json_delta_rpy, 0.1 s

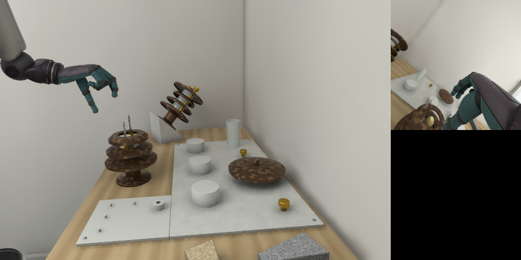R 387 355 1089, 53 27 -80, 70 40 59, 55, tips 10 -11 123, 21 59 126, 4 59 125, -10 40 66, -21 39 60. Base. Camera 853 -296 1197, -29 91 -28, 95 29 -5

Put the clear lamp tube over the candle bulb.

{"arm": {"position": {"x": -0.6, "y": -0.4, "z": 0.4}}, "base": {"forward": 0.6, "left": 1.3, "turn_left": 0.0}}
